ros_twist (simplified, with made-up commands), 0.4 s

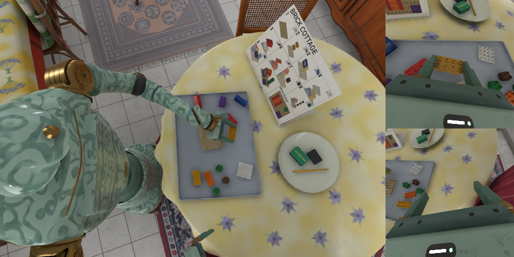R 464 -297 166, 72 26 -64, 34 -94 0, 110. L 578 135 67, 76 -22 -62, -27 -96 1, 62. Base. Camera 384 -83 1039, 2 25 -97, 100 -6 1

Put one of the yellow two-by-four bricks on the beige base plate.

right_twist: {linear: {x: 0.000, y: 0.000, z: 0.000}, angular: {x: 0.00, y: 0.00, z: 0.00}}
right_gripper: {position: 0.110}
left_twist: {linear: {x: -0.148, y: 0.101, z: 0.005}, angular: {x: -0.01, y: 0.00, z: 0.63}}
left_gripper: {position: 0.052}
cmd_vel: {linear: {x: 0.000, y: 0.000}, angular: {z: 0.000}}
